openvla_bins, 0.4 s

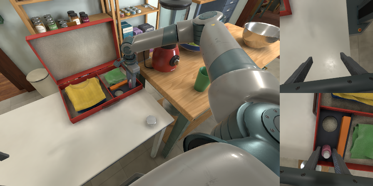R -55 -62 811, -1 65 76, -56 -63 53, 42. L -450 260 412, 0 65 76, 56 63 -54, 100. Base. Camera 625, 0 -65 -76

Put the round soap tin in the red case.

128 111 108 128 128 128 85 128 128 128 128 128 128 199 128 128 128
